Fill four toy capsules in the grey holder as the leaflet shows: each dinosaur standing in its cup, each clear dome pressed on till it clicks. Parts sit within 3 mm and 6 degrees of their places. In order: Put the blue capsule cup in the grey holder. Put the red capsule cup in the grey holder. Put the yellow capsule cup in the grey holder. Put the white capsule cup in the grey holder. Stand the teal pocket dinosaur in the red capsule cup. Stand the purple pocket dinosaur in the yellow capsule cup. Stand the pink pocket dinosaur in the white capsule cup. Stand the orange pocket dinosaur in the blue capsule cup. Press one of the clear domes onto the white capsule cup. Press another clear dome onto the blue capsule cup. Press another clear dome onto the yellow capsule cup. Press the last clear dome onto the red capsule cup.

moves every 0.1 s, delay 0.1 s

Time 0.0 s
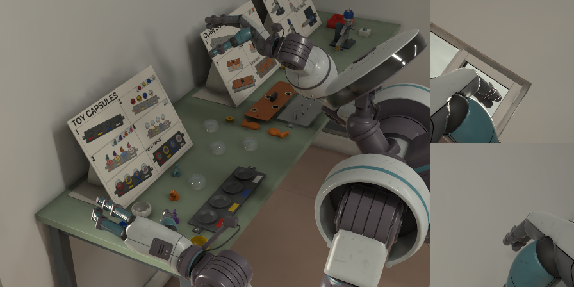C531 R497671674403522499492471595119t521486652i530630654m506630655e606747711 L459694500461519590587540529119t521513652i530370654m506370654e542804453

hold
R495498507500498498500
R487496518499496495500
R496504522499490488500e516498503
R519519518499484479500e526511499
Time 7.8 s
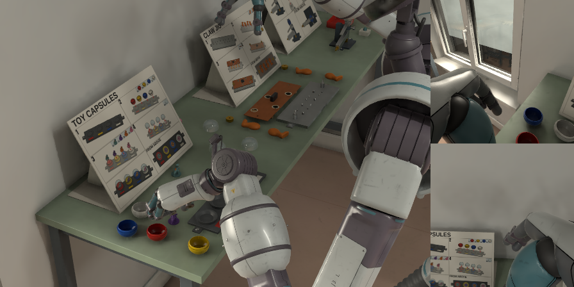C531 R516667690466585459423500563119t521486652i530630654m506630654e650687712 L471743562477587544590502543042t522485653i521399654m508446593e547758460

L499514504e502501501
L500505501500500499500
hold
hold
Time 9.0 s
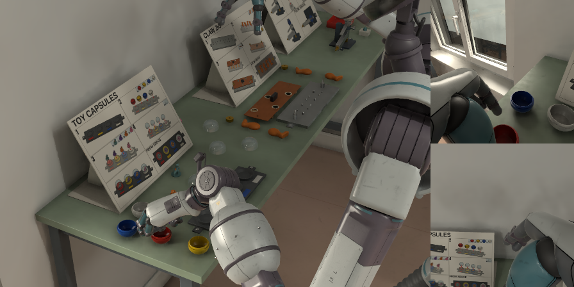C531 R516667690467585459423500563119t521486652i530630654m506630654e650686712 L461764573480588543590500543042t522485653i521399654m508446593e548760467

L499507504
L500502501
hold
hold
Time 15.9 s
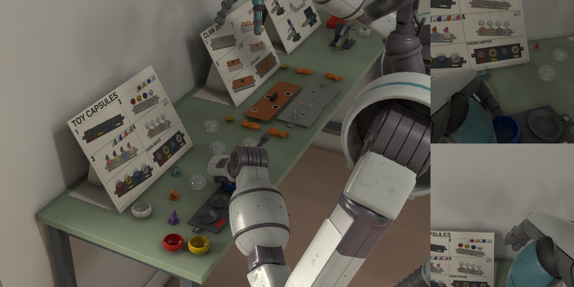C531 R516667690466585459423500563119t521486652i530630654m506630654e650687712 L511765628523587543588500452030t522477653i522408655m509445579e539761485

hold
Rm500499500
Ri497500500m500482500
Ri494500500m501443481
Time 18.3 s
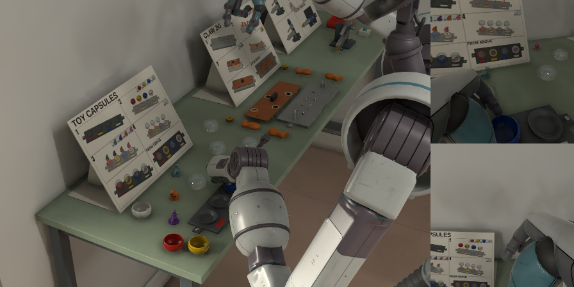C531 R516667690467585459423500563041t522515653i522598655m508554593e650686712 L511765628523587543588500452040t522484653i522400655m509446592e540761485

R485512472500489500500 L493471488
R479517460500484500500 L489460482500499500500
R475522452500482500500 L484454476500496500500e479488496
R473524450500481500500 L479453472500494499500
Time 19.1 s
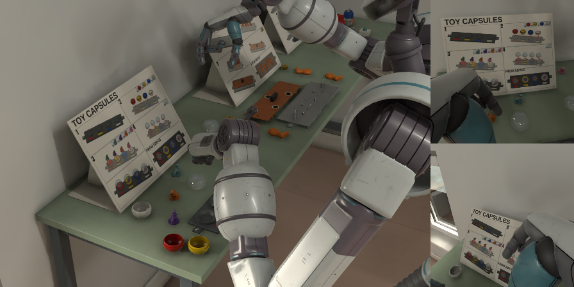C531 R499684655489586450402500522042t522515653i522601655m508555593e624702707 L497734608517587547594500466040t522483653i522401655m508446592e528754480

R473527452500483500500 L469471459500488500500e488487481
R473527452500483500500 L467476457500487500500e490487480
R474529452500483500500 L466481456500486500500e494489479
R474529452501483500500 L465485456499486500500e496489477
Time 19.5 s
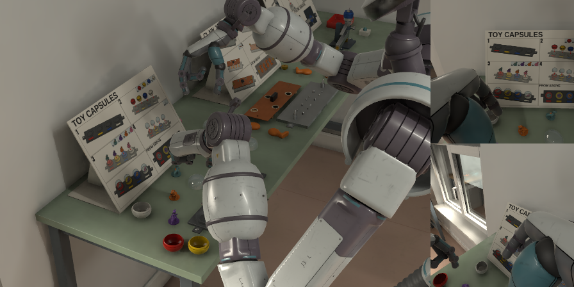C531 R488695634502586449400500495042t522515653i522601655m508555593e605711699 L483723591508587550599500484040t522483653i522401655m508446592e523749472

R474530453501483501500 L465488455499486500500e499490476
R475531453500484501500 L465491454500485500500e502491475
R475533453500485500500 L466495453500485500500e505492474
R476533454500485500500 L467497454499486500500e506492475
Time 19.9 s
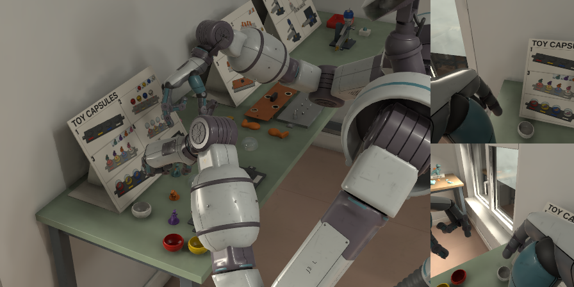C531 R478708614515586452404500471042t522515653i522601655m508555593e589718688 L468718571498586550600500505040t522483653i522401655m508446592e523745462

R477534455500485501500 L471498459499487500500e506493480
R478537455501485501500 L477499469500490501500e505495485
R479539457501486501500 L486500482500494501500
R481541458500487501500 L494500492
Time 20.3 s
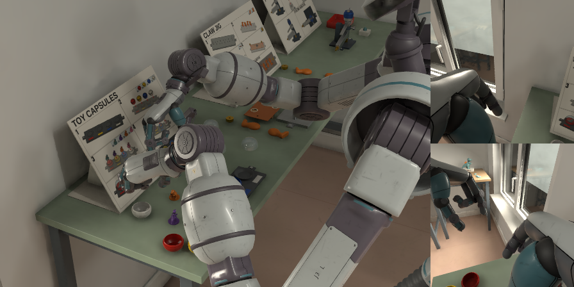C531 R469724594525587457414500450042t522515653i522601655m508555593e574722675 L456717556489586549598500521040t522483653i522401655m508446592e526742453

R484543461500488501500
R488547464501488501500
R492544471501490501500
R497536480500494501500
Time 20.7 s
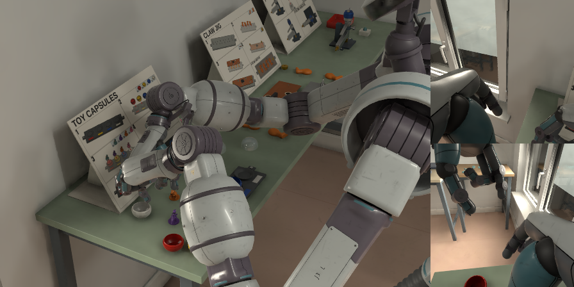C531 R463742579532587463425500434042t522515653i522601655m508555593e564727661 L455717555489587549597500522040t522483653i522401655m508446592e526742452

R501522490500497501500
R502510498
hold
R500500500 L500501500
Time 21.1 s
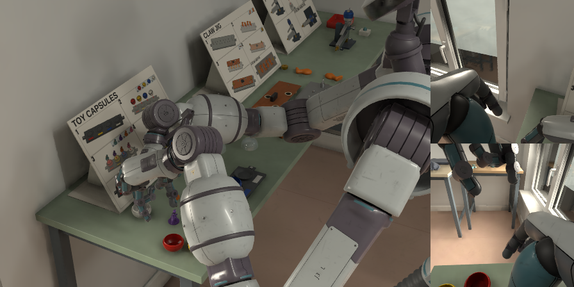C531 R463751575533587465428500431042t522515653i522601655m508555593e563730656 L455717555489587549597500522040t522483653i522401655m508446592e526742452

hold
hold
R505511493
R510522486
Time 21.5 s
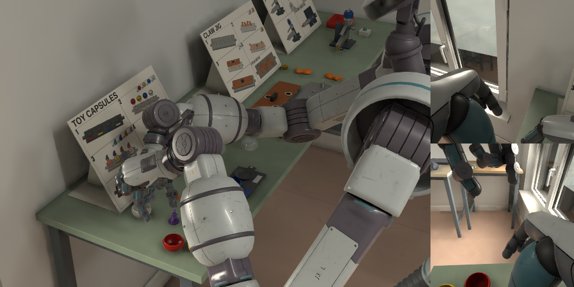C531 R463751574533587465427499431042t522515653i522601655m508555593e563730656 L455717555489587549597500522040t522483653i522401655m508446592e526742452

R515533480
R515534479
R514532483
R509522490
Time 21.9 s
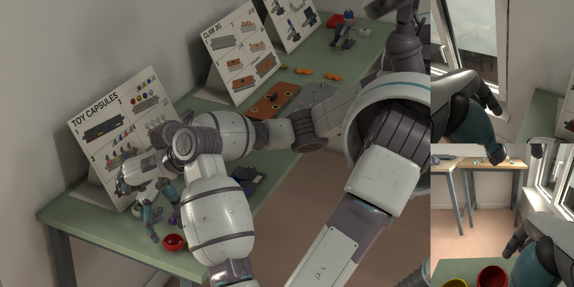C531 R469764566533587465428500431042t522515653i522601655m508555593e568737653 L455717555489587549597500522040t522483653i522401655m508446592e526742451

R504511496
R501504498
hold
hold
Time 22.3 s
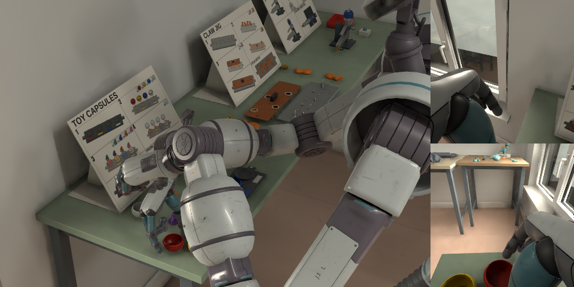C531 R470769564533587464427499431042t522515653i522601655m508555593e571740651 L455717555489587549597500522040t522483653i522401655m508446592e526742452

Rt500502500i500498500
Rt500506500i500495500
hold
Ri500495500
Rt500504500i500495500
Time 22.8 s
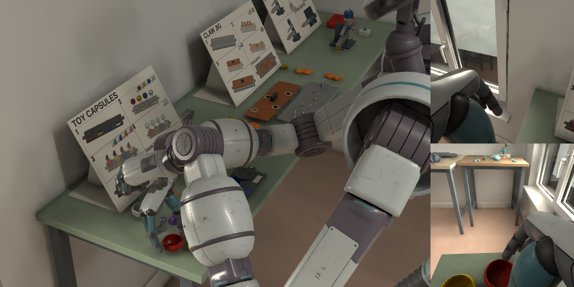C531 R470769564533587464427499431035t522520653i522597655m508555593e571740651 L455717555489587549597500522040t522483653i522401655m508446592e526742451

Ri500495500
Rt500499500i499500500
Rt500503499i500497499m500500499
Rt500507499i501493499m500499496
Rt500510499i501490499
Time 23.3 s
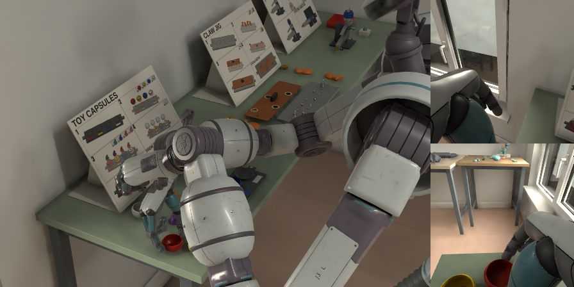C531 R470769564533587464427499431033t522521653i521594655m508555593e570740651 L455717555489587549597500522040t522483653i522401655m508446592e526742451

R500498500m500500496
R499488502t500511499i501490499m500500496
R498475505500501500500i502489499m500500496
R501461512500506500500m500500496
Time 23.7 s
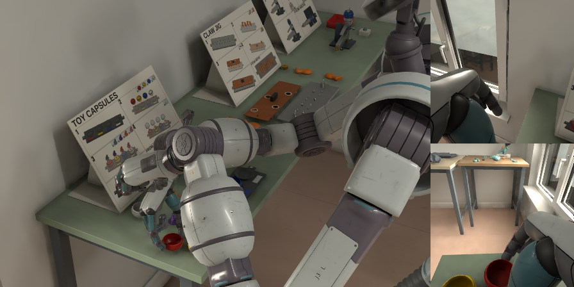C531 R470767565533587464427500431030t521523653i522592654m508554588e570739652 L455717555489587549597500522040t522483653i522401655m508446592e526742452

R508456521500512499500t501511498m500500496
R519467534500521500500
R529483542500528500500m500500496
R536496545499532499500
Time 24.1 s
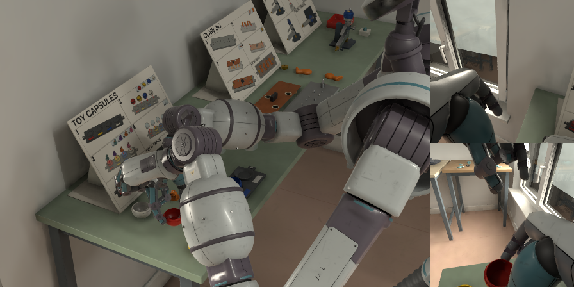C531 R473751573526588460416500445029t521523653i522592655m508554583e576737661 L455717555489586549598500522040t522483653i522401655m508446592e526742451

R536501544499533500500
R535506543500532500500t501510499m500502498
R533508541500531499500
R528508533500526499500
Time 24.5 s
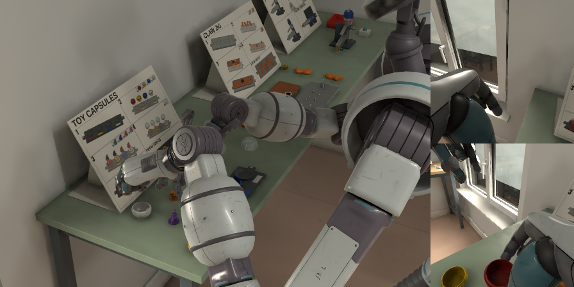C531 R487750592504587451401499490030t521523653i522592655m508555580e606743673 L455717555489586549598500522040t522483653i522401655m508446592e526742451

R520508524501518500500
R510505512501510500500
R503503504
hold
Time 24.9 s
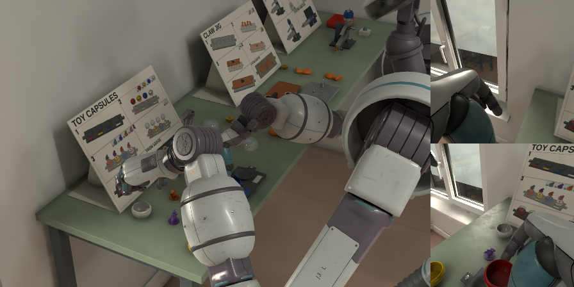C531 R495752602490587452402499518031t521523653i522592655m508556578e623746673 L455717555489586549598500522040t522483653i522401655m508446592e526742451

hold
hold
hold
R499509492
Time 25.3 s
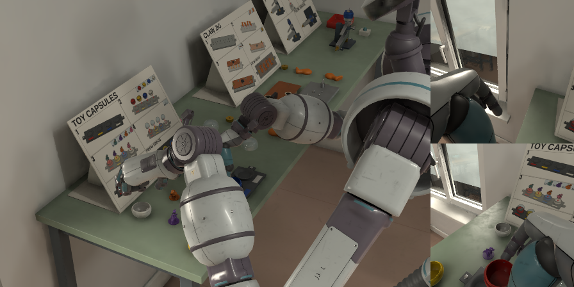C531 R495753603491587452402500519031t521523653i522592655m508556578e623746673 L455717555489587549597500522040t522483653i522401655m508446592e526742452

R497519484
R496526479e498511485
R496527480
R498523487500500500500
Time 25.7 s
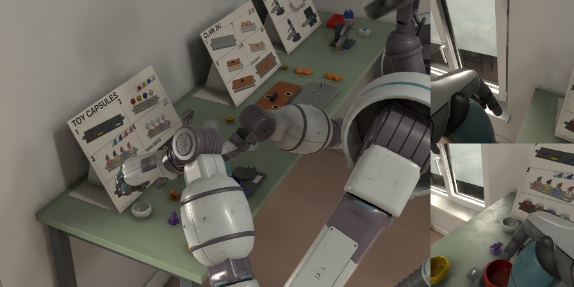C531 R494761596491587452402500518031t521523653i522592655m508556578e623749669 L455717555489587549597500522040t522483653i522401655m508446592e526742452

R500517494t502511498i500490498
R500508499
hold
hold
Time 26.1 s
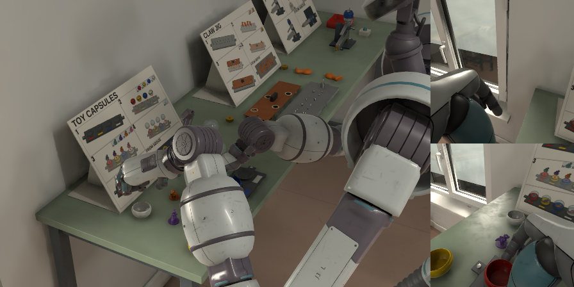C531 R493767593491587452402500518031t522523653i522592655m508556578e624751666 L455717555489587549597500522040t522483653i522401655m508446592e526742452

Rt501508499i501492499
Rt500503500i500497500
Rt500499500i500501500
hold
Rt500499500i500501500
hold
Rt500497500i500503500
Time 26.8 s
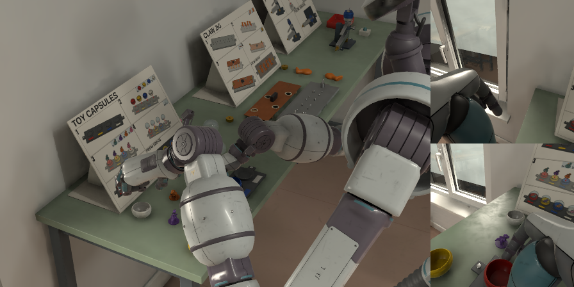C531 R493767593491587452402500519034t523521653i521594655m508556578e624751666 L455717555489587549597500522040t522483653i522401655m508446592e526742451

Rt500493500i500507500m500499504
Rt499493500i500507500m500498509
Rt499496500i500504500m500498509
Rm500500509
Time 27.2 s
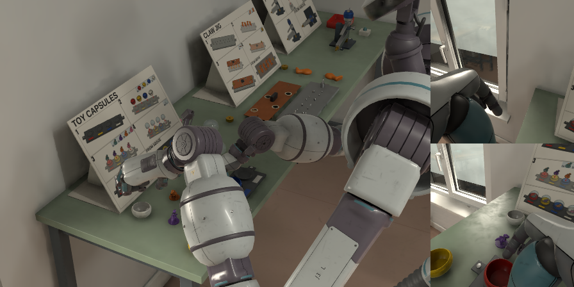C531 R493767593491587452402500519043t522515653i521601655m508554585e624751666 L455717555489587549597500522040t522483653i522401655m508446592e526742451

Rm500500506
R500498501
R500489505
R502477508500501500500m500500501
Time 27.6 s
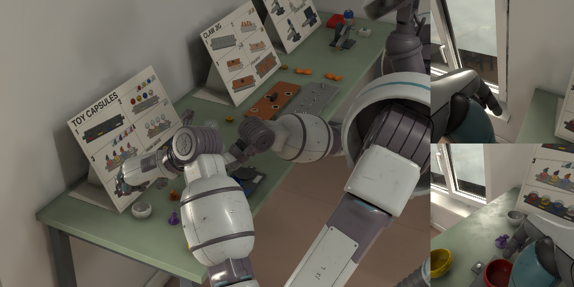C531 R493766594491587452402500519043t522514653i521601655m508554592e624751666 L455717555489587549597500522040t522483653i522401655m508446592e526742451

R504464506500506500500
R507460499500513500500
R508471482501521500500
R509487466501528499500e486532445
